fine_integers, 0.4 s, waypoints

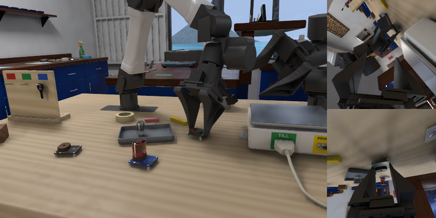R 286 -29 18, 48 -25 -84, 44 90 -2, 39. L 205 99 122, 51 -84 -17, 58 48 -65, 75. Camera 845 25 221, -94 -24 -26, -24 97 -3
28573,-2868,1836,5733,25215,-1990,3882,20515,9919,12185,2880,18986,-12430,7500

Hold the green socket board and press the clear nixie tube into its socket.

29013,-2780,1372,5947,24886,-1921,2882,20513,9918,12183,2882,18987,-12431,7500
